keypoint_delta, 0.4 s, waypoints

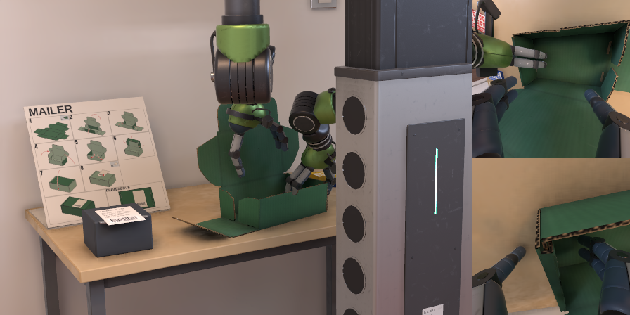R 162 471 1788, -22 96 15, -81 -10 -57, 81, tips 0 -49 145, 12 48 146, -12 50 146. L 48 353 1730, 28 91 30, -78 40 -47, 105, tips 0 62 145, 12 -60 147, -12 -60 147. Base. Camera 492, -1 20 98, 100 3 0

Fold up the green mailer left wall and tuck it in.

R493501500516497513500506505t500493501i500502501m500500500 L458491465491500470499514485t500500500i500500500m500501500 B500500500
